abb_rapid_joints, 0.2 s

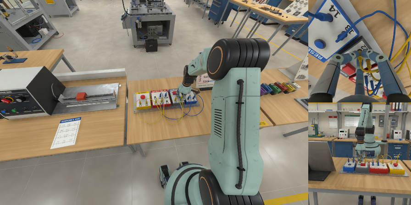R joints 9 37 94 2 41 -122, 517 -89 76, 1 0 -100, -36 93 0, 6, tips 0 -10 146, 10 6 146, -10 7 147. Torso joints 276. Base. Camera 44 200 716, 58 -8 -81, -14 -99 0
MoveAbsJ [9.5,37.0,93.6,2.0,41.1,-122.0], vmax, fine, tool0;
g_MoveTo 6.5;
Set_thumb [0.0,-9.7,146.5];
Set_index [9.9,5.8,146.2];
Set_middle [-10.4,7.0,147.1];
Set_torso [275.6];
Set_base [0.0,0.0,0.0];

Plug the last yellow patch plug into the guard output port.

MoveAbsJ [9.4,37.9,93.6,2.0,40.4,-122.1], vmax, fine, tool0;
g_MoveTo 15.9;
Set_thumb [0.0,12.3,132.5];
Set_index [-16.1,-9.2,126.2];
Set_middle [17.6,-10.0,125.1];
Set_base [0.0,-0.1,0.0];
